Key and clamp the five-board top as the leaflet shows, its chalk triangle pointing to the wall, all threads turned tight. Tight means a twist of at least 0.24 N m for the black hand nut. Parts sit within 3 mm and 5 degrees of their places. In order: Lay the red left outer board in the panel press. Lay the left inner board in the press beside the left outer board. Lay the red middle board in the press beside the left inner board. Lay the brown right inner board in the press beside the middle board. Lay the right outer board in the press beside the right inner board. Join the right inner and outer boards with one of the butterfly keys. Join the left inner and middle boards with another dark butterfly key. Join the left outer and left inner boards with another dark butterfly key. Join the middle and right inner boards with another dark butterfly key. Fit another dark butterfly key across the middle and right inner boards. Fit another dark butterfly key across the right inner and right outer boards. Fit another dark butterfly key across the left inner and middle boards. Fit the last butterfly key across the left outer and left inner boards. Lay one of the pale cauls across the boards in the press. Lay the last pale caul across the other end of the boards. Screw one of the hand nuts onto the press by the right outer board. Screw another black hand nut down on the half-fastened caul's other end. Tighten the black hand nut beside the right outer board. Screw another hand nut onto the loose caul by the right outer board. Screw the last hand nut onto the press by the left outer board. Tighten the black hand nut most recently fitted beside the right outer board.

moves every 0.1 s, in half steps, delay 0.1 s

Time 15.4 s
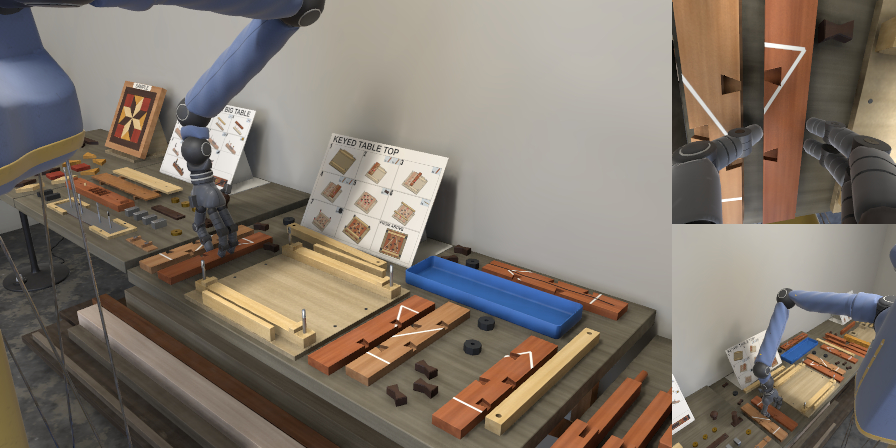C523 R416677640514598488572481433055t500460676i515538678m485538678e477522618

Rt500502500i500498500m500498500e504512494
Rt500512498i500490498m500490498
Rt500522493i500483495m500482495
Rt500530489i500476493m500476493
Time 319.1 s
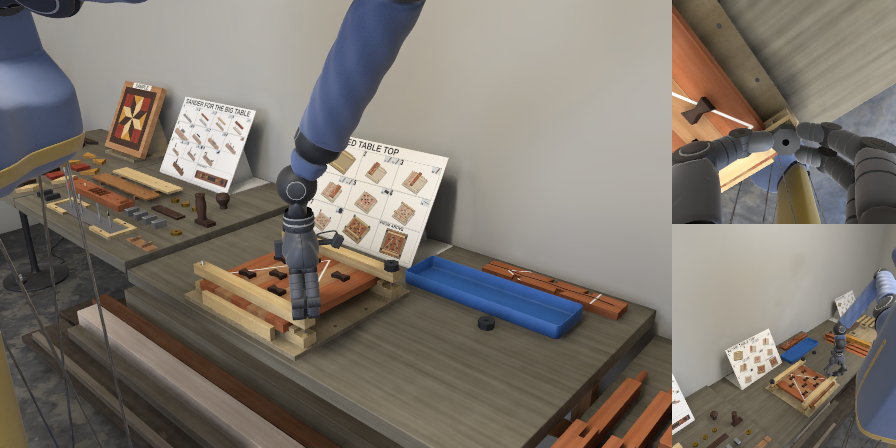C523 R480664530501600500497500400024t500477658i515523659m485524659e522500464

R500500498500594500500e498504488
R500500496502594500500
R500500496502602500500
R500500496500596500500
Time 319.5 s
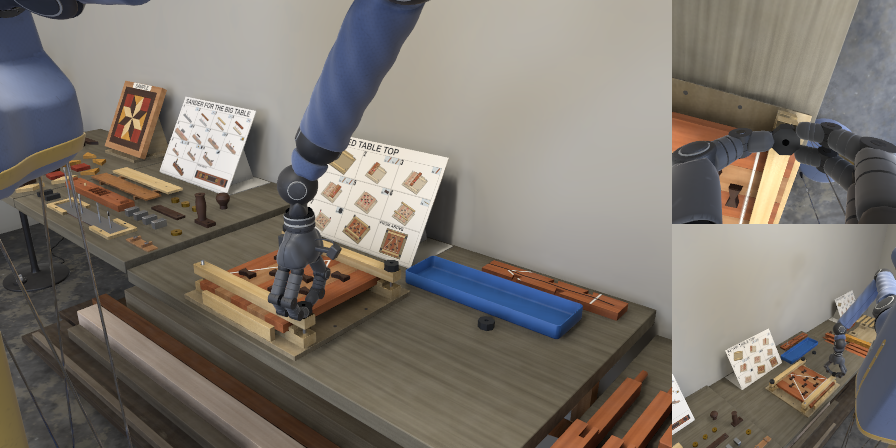C523 R481664530501600499426500433024t500477658i515523659m485524659e521501463

R500500496500592500500
R498500496502594498500
R498500496502594498500
R498500496502594498500
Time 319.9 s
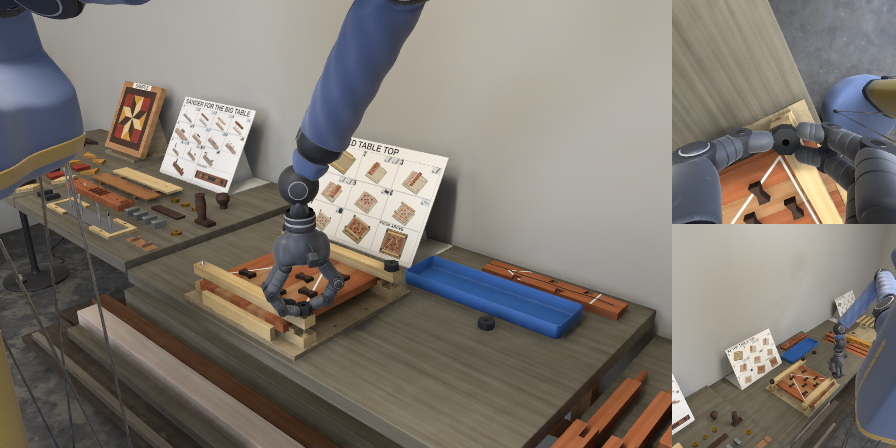C523 R481664529501600499401501489024t500477658i515523659m485524659e521501463

R496500496500592498500
R496500496500594500500
R496500496500594500500
R496500496500592498500
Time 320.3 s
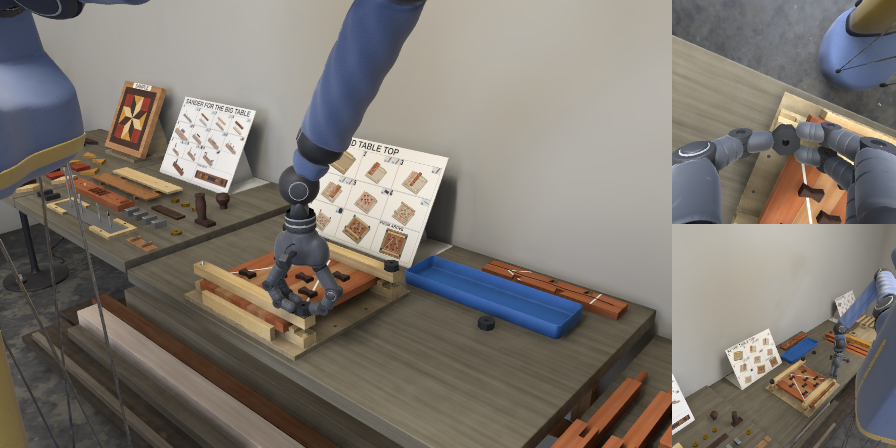C523 R480664529500600499418500557024t500477658i515523659m485524659e521500463

R494500498500592498500e500504494
R494500498500594498500
R494500498500594500500
R494500500500594500500
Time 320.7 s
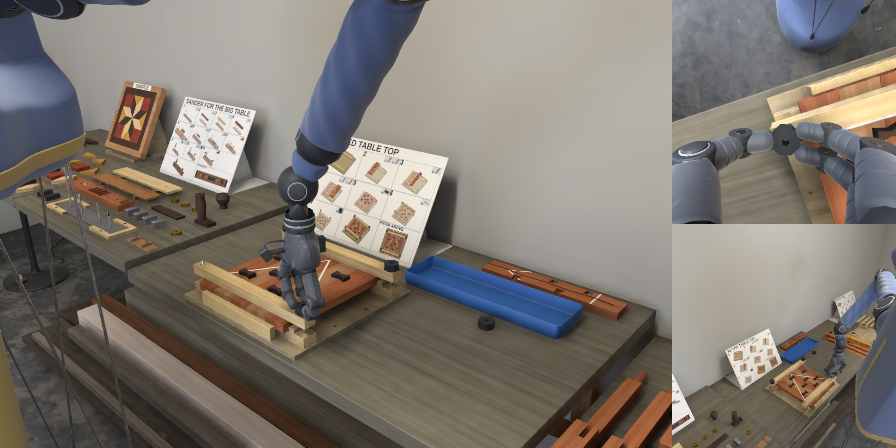C523 R480664529500600500475500597024t500477658i515523659m485524659e521501462

R494500500500594500500
R496500500500592500500
R496500500498592500500
R496500502498594500500
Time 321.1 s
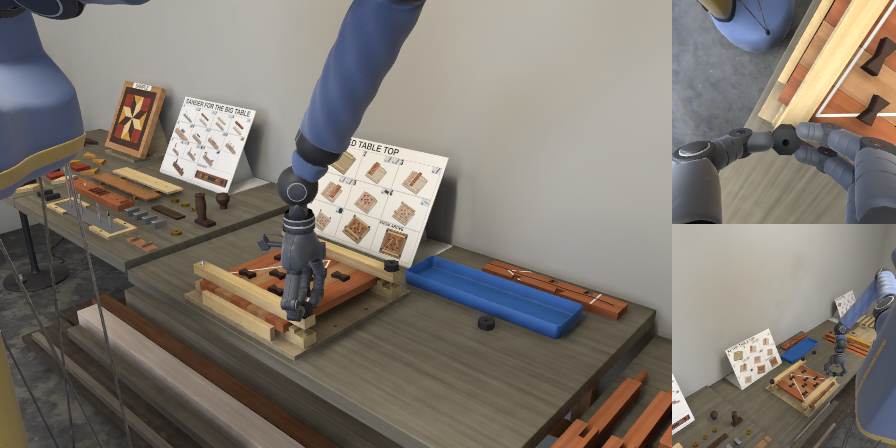C523 R480664529500600500545500589024t500477658i515523659m485524659e521501462

R496500502500592500500t500512494i500489495m500488494
R496500502500592500500t500504498i500496498m500496498
R498500502500586500500t500499500i500501500m500501500
R498500502500554500500t500498500i500502500m500502500
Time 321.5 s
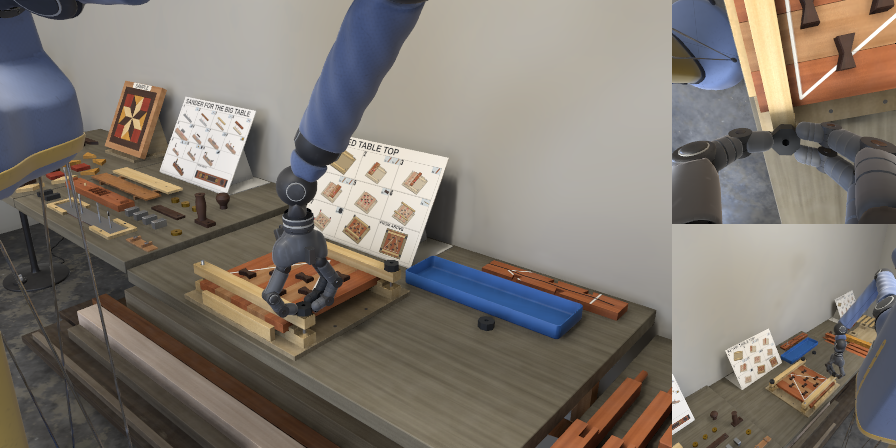C523 R480664529501600500592499540025t500476658i515523659m485524659e521501463

Rt500497500i500504500m500504500
Rt500496500i500505500m500505500
Rt500492500i500507500m500507500
Rm500504501
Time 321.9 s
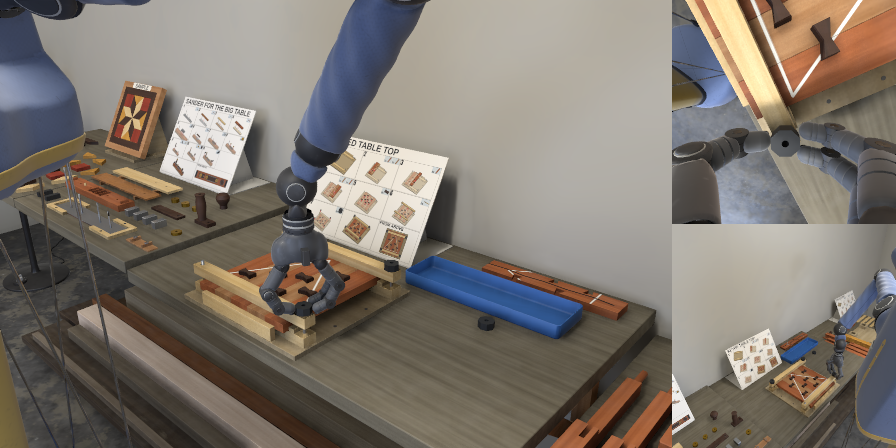C523 R480664530500600500595499532035t500471658i515528659m485529659e521501463

Ri500503501
hold
R498496498500490500500t500500501
R498496498500454500500
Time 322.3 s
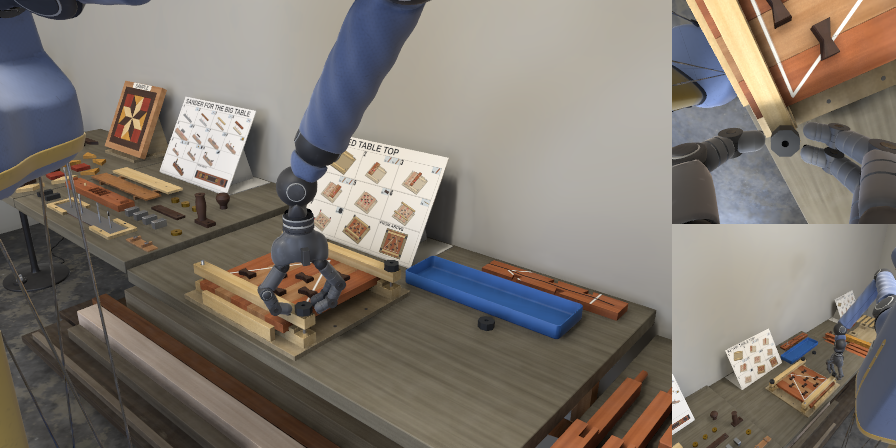C523 R480664529500600500593500536043t500466658i515531660m485531660e521501463

R498496498500424500500t500501500
R498498496500414500500
R498498496500412500500
R498498498500410500500
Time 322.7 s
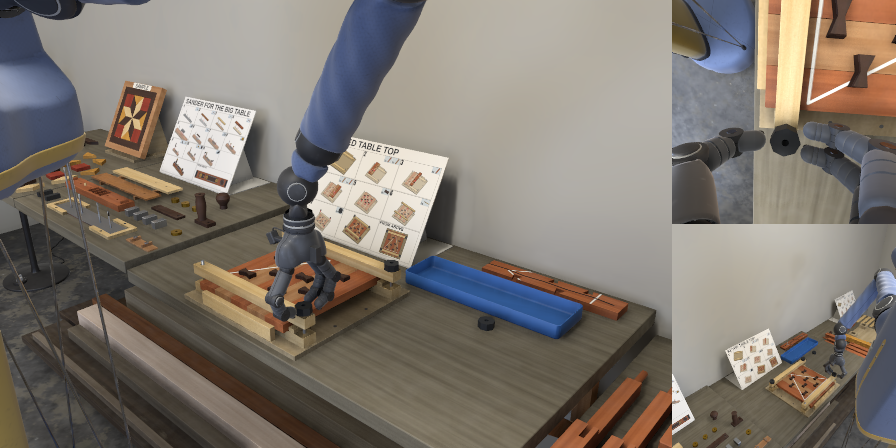C523 R480664529500600500554500584042t500467659i515531660m485531660e521500463

R498496498500410500500
R498498496500412498500
R498498498500412498500
R498496500500412500500
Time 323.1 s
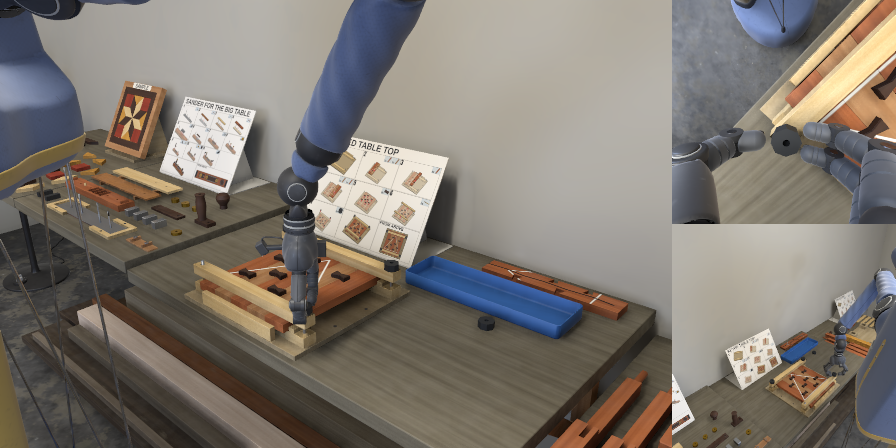C523 R480664529500600500479500598042t500467659i515531660m485531660e521500463

R500496498500410500500
R500498498500410498500
R500498500500412498500
R498498500500412500500
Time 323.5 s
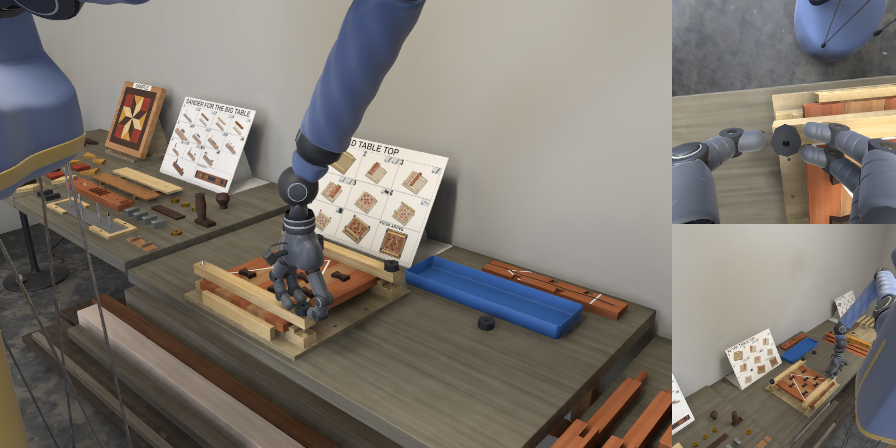C523 R480664529501600500427500568042t500467659i515531660m485531660e521500463

R498498498498412500500e500502496
R500498498500410498500
R500496502500412498500
R498496500500412500500
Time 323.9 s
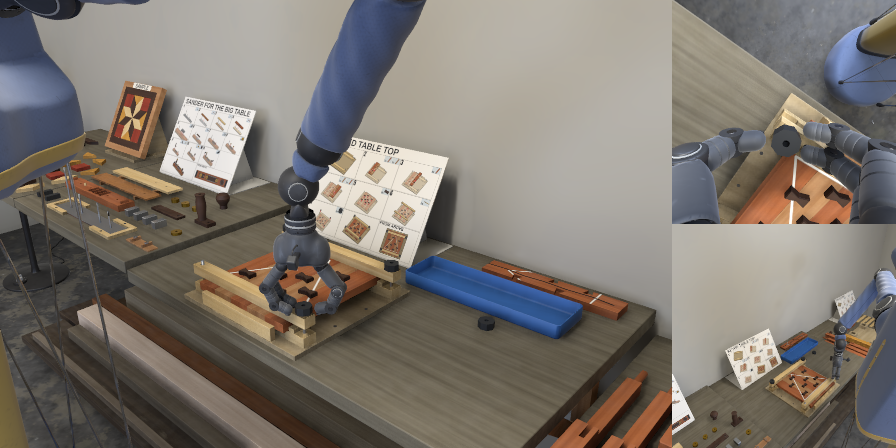C523 R481664529501600500400501506042t500467659i515531660m485531660e521500463

R498496502500410500500
R498498500500412498500
R496498502500412498500
R498498502500410500500
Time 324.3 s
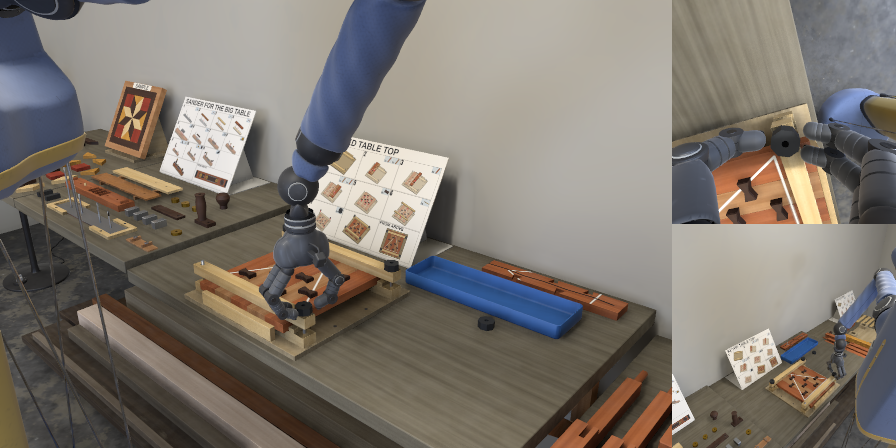C523 R481664529501600500420501440042t500467659i515531660m485531660e522500464

R498498500500412500500
R496496500500410500500e498500492
R496496500500410500500
R496498500500412498500
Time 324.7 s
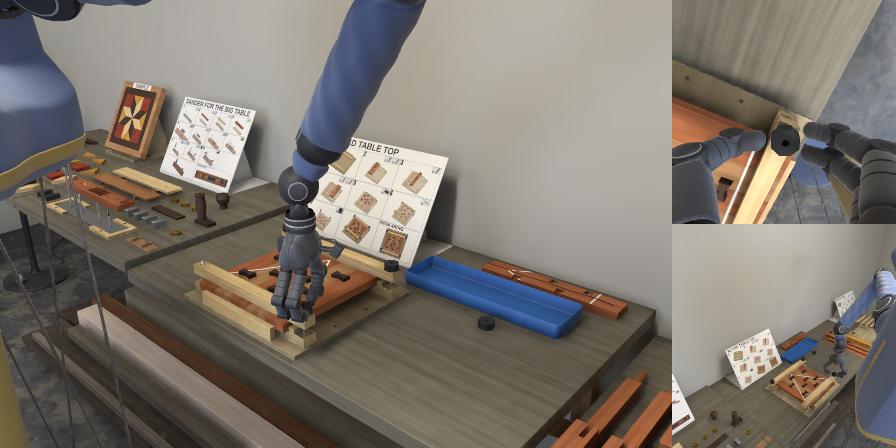C523 R481664530501600500478500403042t500467659i515531660m485531660e521500463

R496498500500412498500
R496498500500412500500
R496496500500410500500
R496496500500412500500
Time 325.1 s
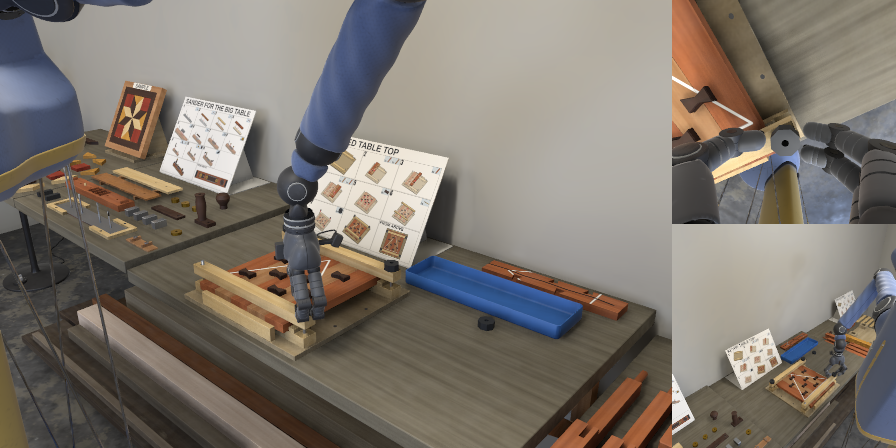C523 R480664530501600501545500411042t500467659i515531660m485531660e521500464

R496498500500412500500t500506500i500494500m500494500
R496498498500412500500i500495500m500495500
R496498498500422500500t500506498i500495498m500495498
R498496498500456500500t500502500i500496500m500496500
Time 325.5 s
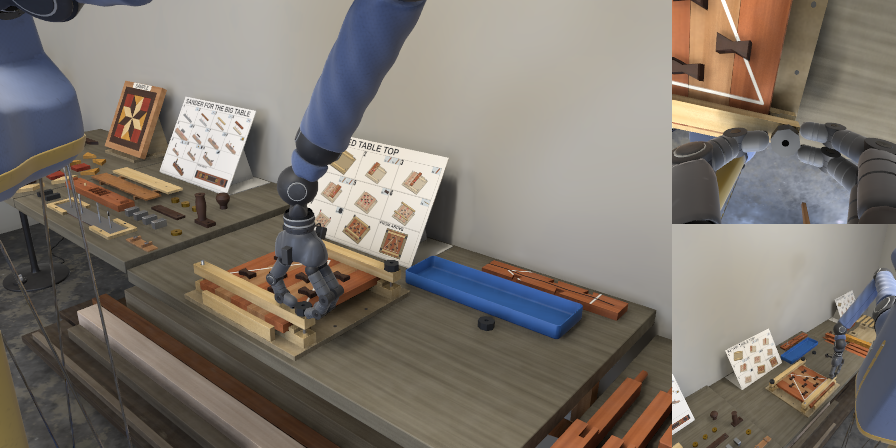C523 R480664530500600500590500456032t500473658i515527660m485527660e522500464

Rt500502500i500495500m500495500
Rt500498501
Rt500497500i500495500m500500501
R496498500500512500500t500504498i500497498m500497498
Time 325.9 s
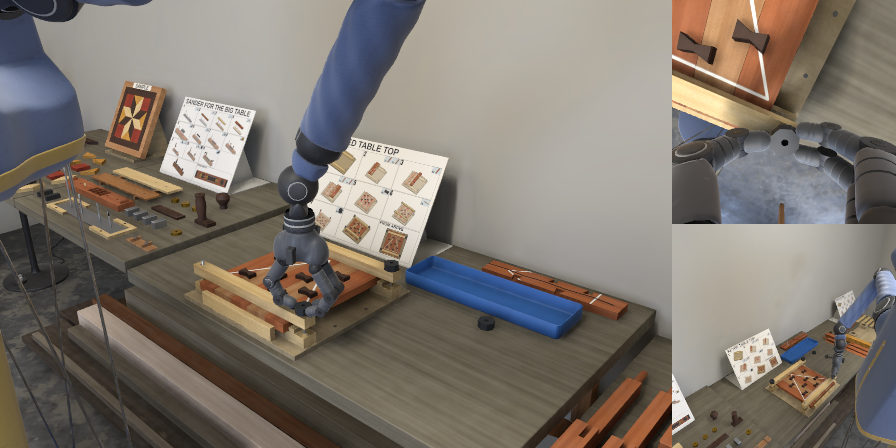C523 R480664530500600500592500461028t500472659i515522660m485524660e522500464

R498498500500546500500t500509496i500494497m500493497
R498498500500576500500t500513494i500492495m500490495
R498498500500588498500t500513494i500491495m500489495
R498496500500590498500t500514493i500489494m500487494e498502492
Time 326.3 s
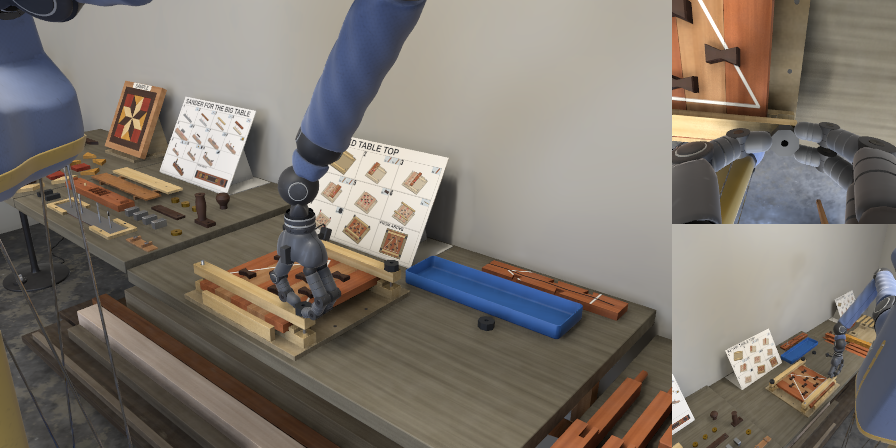C523 R480664530501600500562500422025t500475657i515521659m485523660e522500464

R498496500502590500500t500515492i500487493m500485493
R500496500502594500500
R500496500502592500500
R500496500502590500500
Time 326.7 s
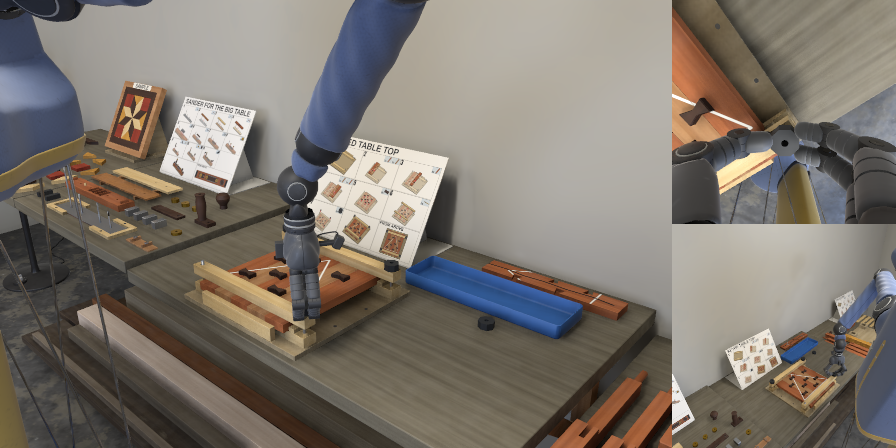C523 R481664530501600500498500400024t500476657i515521659m485523660e521501463

R500496498502590500500
R500496498502592500500
R500496498500590500500
R500496498500588500500
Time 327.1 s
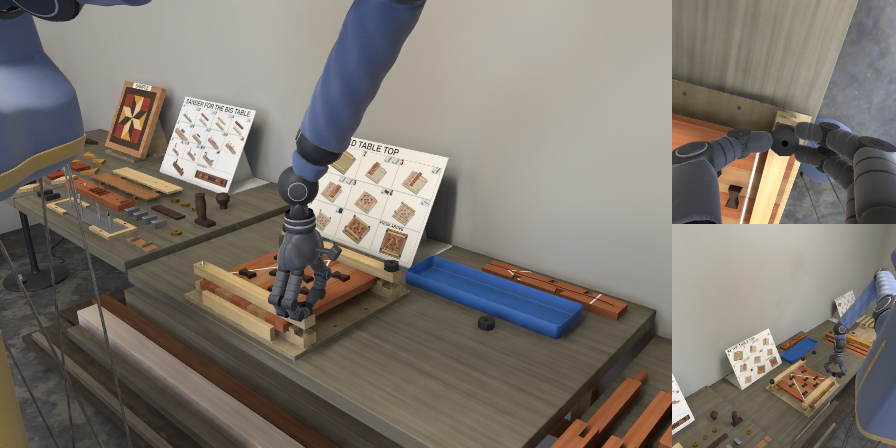C523 R481664529501600500433500425024t500476657i515521659m485523660e522500464

R498496498502590498500
R498496498502590498500
R498496498500588500500
R498496498500590500500
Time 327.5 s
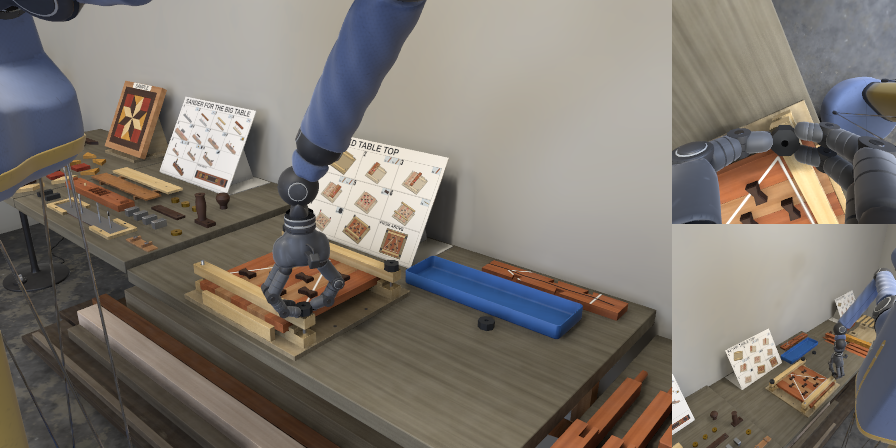C523 R481664529500600499401500485024t500476657i515521659m485523660e522500464

R498496498500590498500
R498496498500590498500e498500492
R498496498500590498500
R498496498500590498500
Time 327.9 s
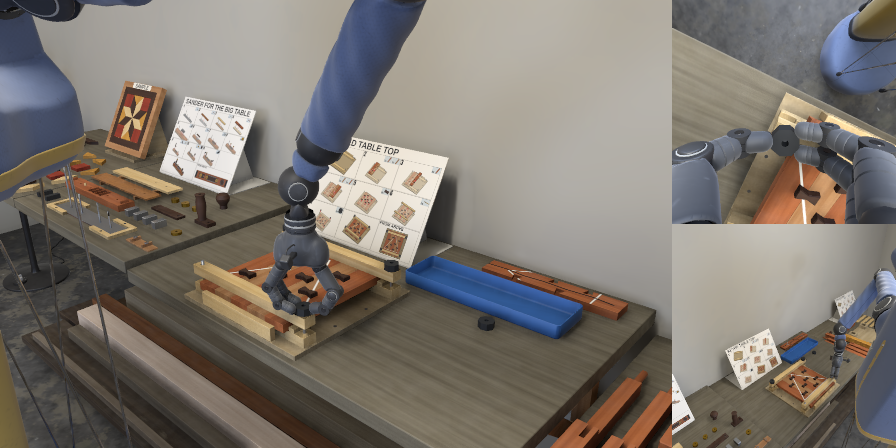C523 R480664529500600500415500552024t500476657i515521659m485523660e521501463

R498496498500590500500
R498496498500590500500
R498496498500588500500
R498496498500590500500
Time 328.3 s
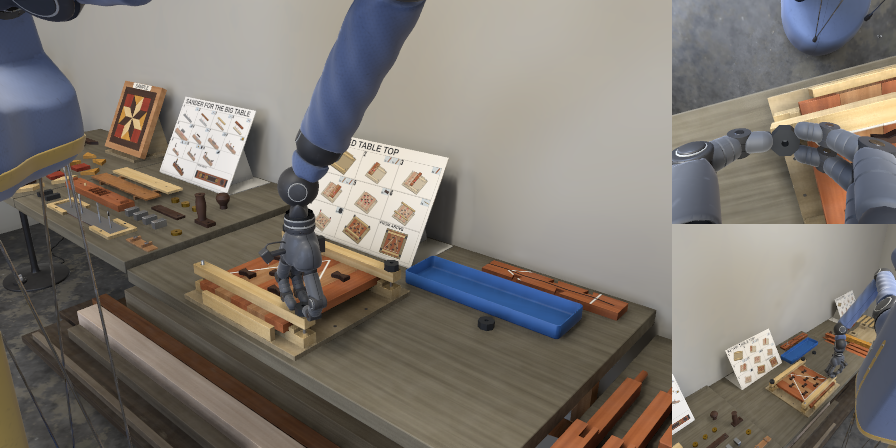C523 R480664529500600500469500595024t500476657i515521659m485523660e521500463

R498496498498590500500
R498496500498590500500
R498496500498588500500
R498496500500588500500
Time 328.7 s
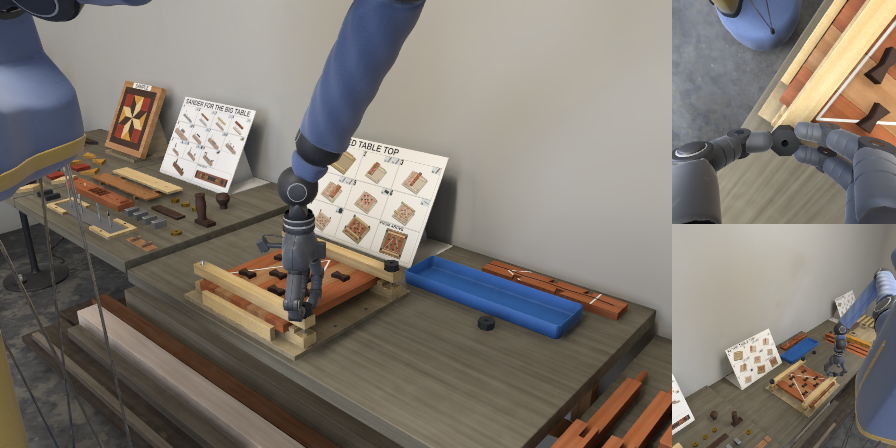C523 R480664529500600500536500593024t500476657i515521659m485523660e521500463

R498496500500590500500
R498496500498590500500t500510496i500491496m500490496e498502492
R498496500500590500500t500502499i500498499m500497499
R498496500500588500500t500499500i500501500m500501500
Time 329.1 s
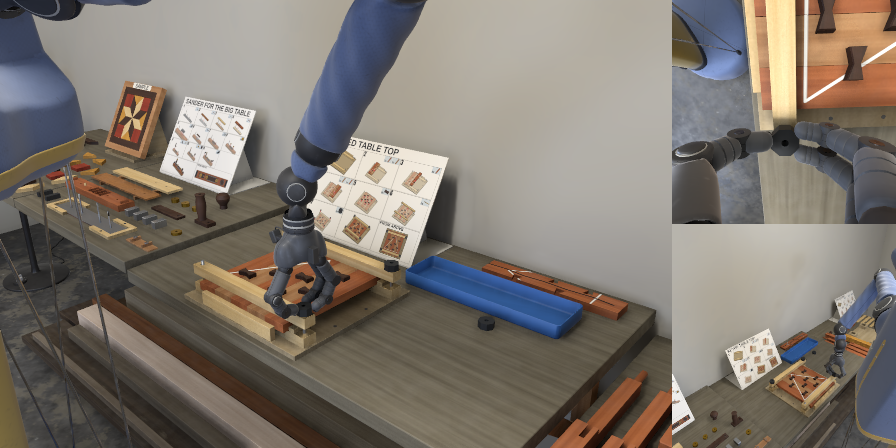C523 R480664530501600501587499549024t500475657i515521660m485523660e521501463

R498496498500548502500t500498500i500503500m500503500
Rt500497500i500504500m500504500
Rt500495500i500507500m500505500
Rt500492501i500509500m500506500
